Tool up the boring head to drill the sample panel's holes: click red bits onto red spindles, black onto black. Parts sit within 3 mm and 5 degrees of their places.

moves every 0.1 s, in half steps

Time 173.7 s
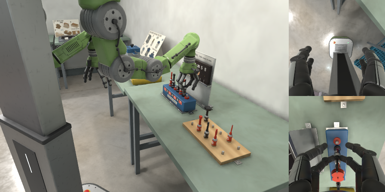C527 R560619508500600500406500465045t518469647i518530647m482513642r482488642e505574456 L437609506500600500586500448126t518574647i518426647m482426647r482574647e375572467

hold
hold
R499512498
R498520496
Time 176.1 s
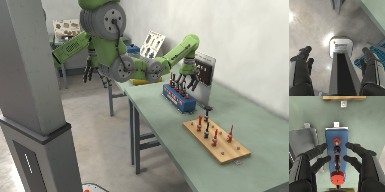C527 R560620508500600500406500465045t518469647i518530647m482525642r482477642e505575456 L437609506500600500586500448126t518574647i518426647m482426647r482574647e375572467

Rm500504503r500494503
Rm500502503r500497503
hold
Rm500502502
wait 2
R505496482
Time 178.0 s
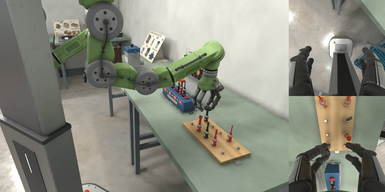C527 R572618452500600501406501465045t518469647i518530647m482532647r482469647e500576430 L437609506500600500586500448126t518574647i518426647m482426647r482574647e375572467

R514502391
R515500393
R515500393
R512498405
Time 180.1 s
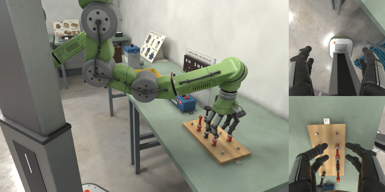C527 R576626415500600500406500465045t518469647i518530647m482532647r482469647e501578419 L437609506500600500586500448126t518574647i518426647m482426647r482574647e375572467

R496554500
R497546499
R497534499
R497524499
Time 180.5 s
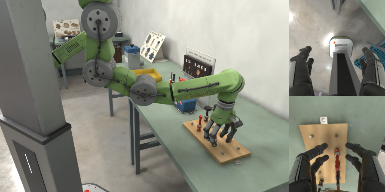C527 R576635415500600500406500465045t518469647i518530647m482532647r482469647e500581419 L437609506500600500586500448126t518574647i518426647m482426647r482574647e375572467

hold
hold
R498498501
hold
Rm500491500r500508500
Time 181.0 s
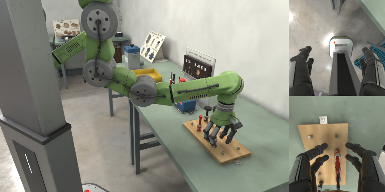C527 R576636415500600500406500465045t518469647i518530647m482531647r482469647e500582419 L437609506500600500586500448126t518574647i518426647m482426647r482574647e375572467

R497498499m500489500r500510500
Rm500484496r500516496
Rm500484495r500515495
Rm500485495r500515495
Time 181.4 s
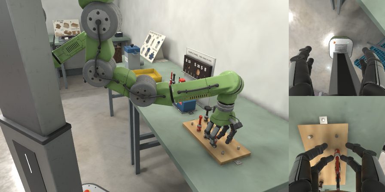C527 R576636415500600500406500465045t518469647i518530647m482516644r482484644e500582419 L437609506500600500586500448126t518574647i518426647m482426647r482574647e375572467

Rm500485494r500514494
Rm500486493r500514493
Rm500486493r500514493
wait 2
R497482499
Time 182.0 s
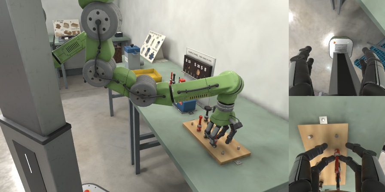C527 R576636415500600500406500465045t518469647i518530647m482513643r482487642e500582419 L437609506500600500586500448126t518574647i518426647m482426647r482574647e375572467

R497464499
R497442499
R496428502
R497412508
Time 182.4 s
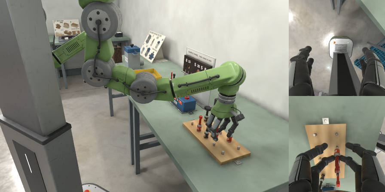C527 R576626415501600500406501465045t518469647i518530647m482513643r482487642e500578419 L437609506500600500586500448126t518574647i518426647m482426647r482574647e375572467

R496406520
R491426549
R485452579
R481478598
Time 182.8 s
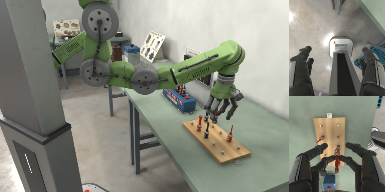C527 R575611424501600500406501465045t518469647i518530647m482513643r482487642e501570422 L437609505500600500586500448126t518574647i518426647m482426647r482574647e375572467

R481492603
R481500603
R481500603
R481500603
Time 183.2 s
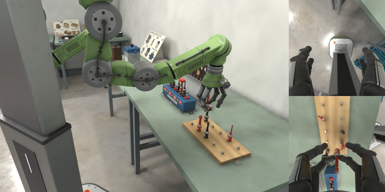C527 R572610446500600499406500465045t518469647i518530647m482513643r482487642e500571429 L437609506500600500586500448126t518574647i518426647m482426647r482574647e375572467

R481498603
R480500601
R480500601
R480498601
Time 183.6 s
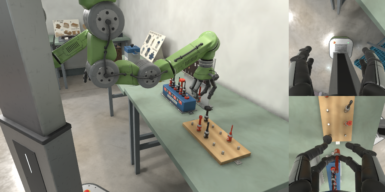C527 R569611466500600499406500465045t518469647i518530647m482513643r482487642e502572437 L437609506500600500586500448126t518574647i518426647m482426647r482574647e375572467

R481498603
R481500598
R480504592
R480508579
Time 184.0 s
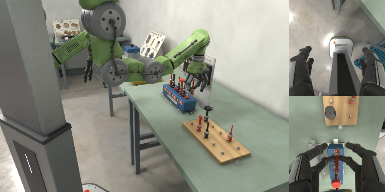C527 R565611487500600499406500465045t518469647i518530647m482513643r482487642e505572447 L437609506500600500586500448126t518574647i518426647m482426647r482574647e375572467

R481512561
R484512541
R489508523
R494502510
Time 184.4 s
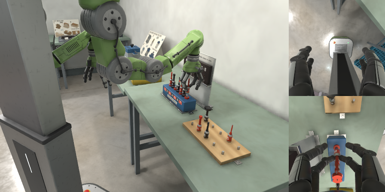C527 R562614500500600499406500465045t518469647i518530647m482513643r482487642e505573452 L437609506500600500586500448126t518574647i518426647m482426647r482574647e375572467

R496498502
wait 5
R499498498
hold
hold
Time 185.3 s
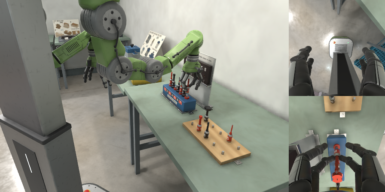C527 R562615500500600500406500465045t518469647i518530647m482513643r482487642e505573452 L437609506500600500586500448126t518574647i518426647m482426647r482574647e375572467

hold
R499504498
R499510498
R499512498
R499512498
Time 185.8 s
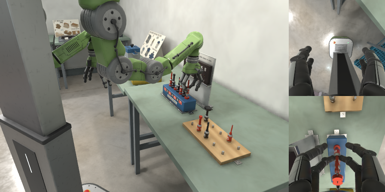C527 R562617500500600500406500465045t518469647i518530647m482513643r482487642e505574452 L437609506500600500586500448126t518574647i518426647m482426647r482574647e375572467

R497514499
R497514499
R497508499
hold
